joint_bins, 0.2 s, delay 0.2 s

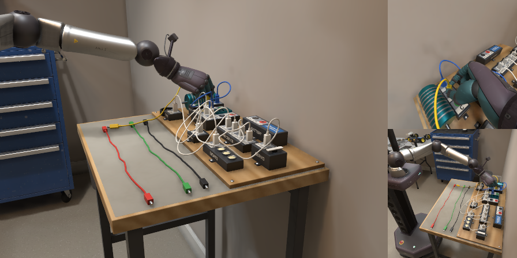R joints -61 90 -77 77 84 23 54, 746 198 892, 55 32 -77, 57 -82 6, 0, tips 16 37 123, 16 58 124, 7 45 63, -10 43 56, -22 42 51. Torso joints 698. Base. Camera 265 -842 1190, 36 87 -34, 92 -39 -2

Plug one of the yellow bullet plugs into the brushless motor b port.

128 128 128 128 128 128 128 0 128 129 128 128 128 128 128 128 128 128 128 128 128 128 128 128 128 128 128
